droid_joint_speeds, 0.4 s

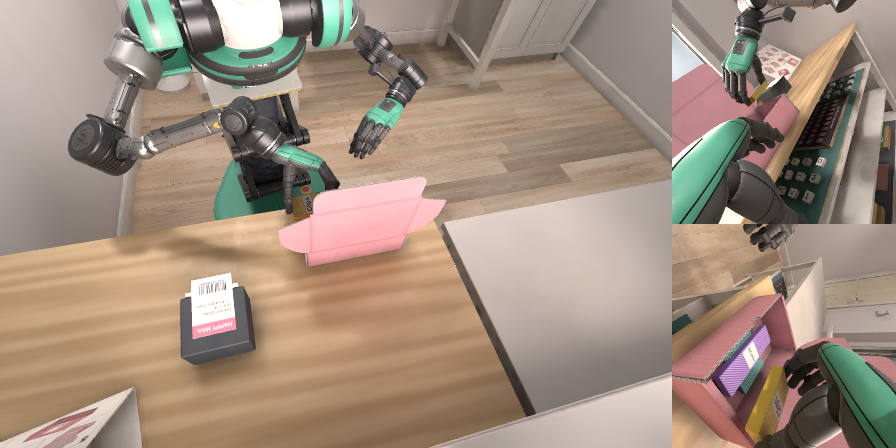R joints 78 38 -56 116 56 -65 -30, 573 -16 875, 62 -6 -78, 9 100 0, 69, tips 15 -4 125, 21 81 125, 4 78 125, -13 75 122, -27 77 109. L joints -11 41 27 137 95 -66 -45, 398 201 803, 22 -36 -91, -45 79 -42, 96, tips 15 10 124, 21 -104 124, 4 -105 125, -12 -105 122, -28 -102 104. Torso joints 123. Base. Camera 963 -161 1447, -47 25 -84, 39 92 5

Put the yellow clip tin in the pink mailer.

[0.16, -0.63, -0.20, -0.43, -0.43, -0.16, 0.35, 0.44, 0.000, 0.000, 0.000, 0.000, 0.000, 0.000, 0.000, 0.000, 0.000, 0.000, 0.000, 0.000, 0.000, 0.000, 0.000, 0.00, 0.00, 0.00, 0.00, 0.00, 0.00, 0.00, 0.00, 0.000, 0.000, 0.000, 0.000, 0.000, 0.000, 0.000, 0.000, 0.000, 0.000, 0.000, 0.000, 0.000, 0.000, 0.000, 0.000, 0.000, 0.000, 0.000]
